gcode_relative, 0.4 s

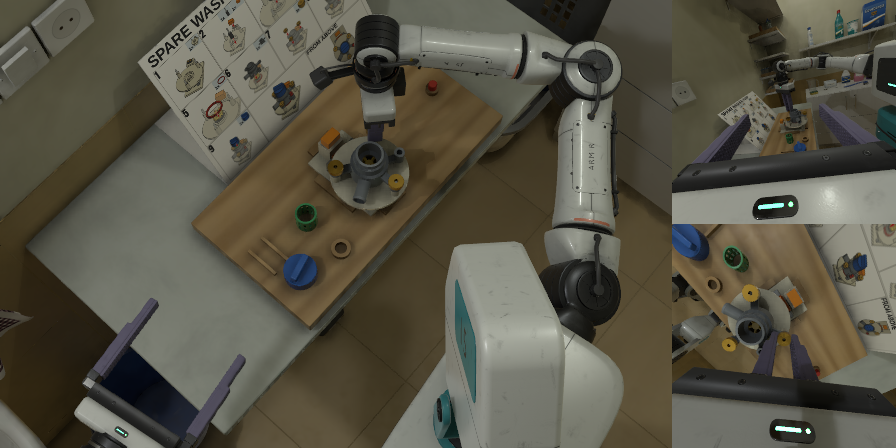R 465 -365 139, 0 0 -100, 66 -76 0, 24. L 432 107 329, 7 -100 -7, -99 -6 -10, 128. Camera 90 216 1493, 22 -28 -93, -81 -58 -2

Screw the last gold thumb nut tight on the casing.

T1 G91 G1 X0.0 Y-0.5 Z0.0 A-0.1 B0.0 C-46.5 S0.0
